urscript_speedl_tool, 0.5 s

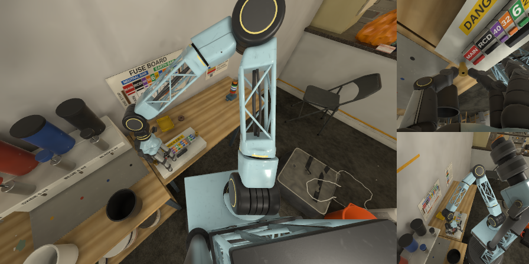R -226 653 255, 2 97 -22, 98 -6 -19, 19, tips 0 -22 175, 30 94 176, 0 21 178, -30 94 176. Camera 756, 0 83 55, 100 0 0

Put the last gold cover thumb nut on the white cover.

speedl(in_tool([0.002, 0.003, 0.007, 0.16, -0.04, 0.71]), a=5)
rq_move(248)
set_thumb([0.000, 0.000, 0.000])
set_index([0.000, 0.000, 0.000])
set_middle([0.000, 0.000, 0.000])
set_ring([0.000, 0.000, 0.000])
